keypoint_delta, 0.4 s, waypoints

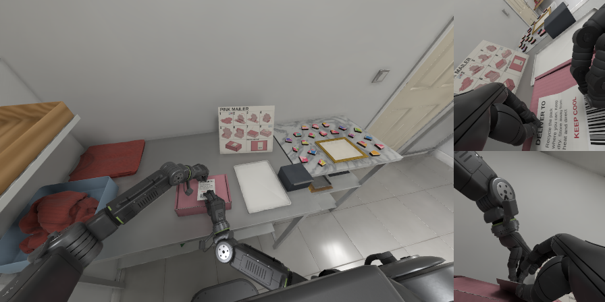R -86 578 307, -53 35 78, 15 -86 48, 19, tips 11 23 104, 20 53 105, 5 56 105, -8 34 51, -18 33 46. L -106 595 407, 4 98 17, -74 14 -66, 0, tips 11 -37 103, 18 -40 105, 4 -42 105, -11 -42 102, -23 -44 92. Base. Camera 1522, 0 71 71, 100 0 0

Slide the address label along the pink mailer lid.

R501499496500497501498505497t507501499i500500500m500497501r500500503l500500503 L498509501496501497503500503t503492497i499505498m500503499r500500500l500500500
